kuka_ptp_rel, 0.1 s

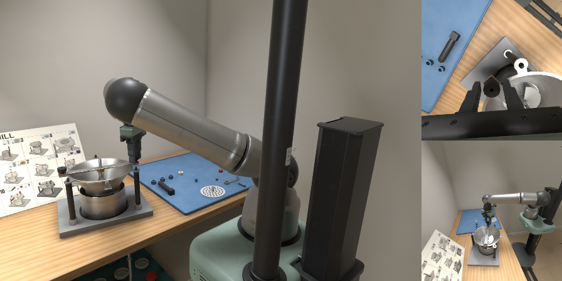R joints -62 62 -83 97 63 81 110, 556 122 201, 0 0 -100, -62 79 0, 37. Torso joints 590. Base. Camera -352 550 567, 72 -63 -29, -65 -76 2

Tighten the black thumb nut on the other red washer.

PTP_REL {A1 0.04, A2 -1.19, A3 1.14, A4 0.15, A5 -1.15, A6 -1.12, A7 -6.93}
